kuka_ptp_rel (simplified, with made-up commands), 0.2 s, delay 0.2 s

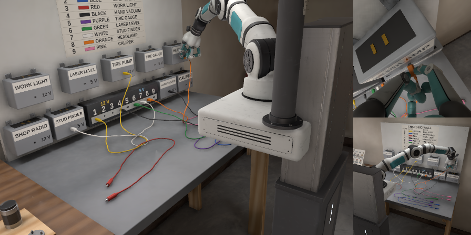R joints 41 60 43 -153 -55 -54, 746 -475 244, 54 1 -84, -84 -3 -54, 39, tips 0 28 99, 11 5 143, 16 22 109, -16 22 108, -14 4 145. Torso joints 752. Base. Camera -287 829 526, 60 -71 -36, -77 -63 -5

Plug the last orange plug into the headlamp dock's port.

PTP_REL {A1 0.00, A2 0.29, A3 -1.07, A4 -0.24, A5 -0.70, A6 0.42}
